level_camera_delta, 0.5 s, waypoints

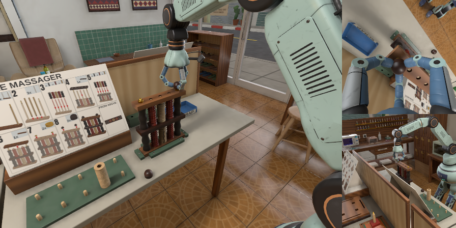R 18 280 659, 0 100 0, -62 0 -79, 25, tips 0 -21 132, 18 10 132, -17 11 132. Base. Camera 1360, -1 53 85, 100 2 0

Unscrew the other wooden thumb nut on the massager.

R501500500500437500507t500496500i504502500m496502500 B500500500
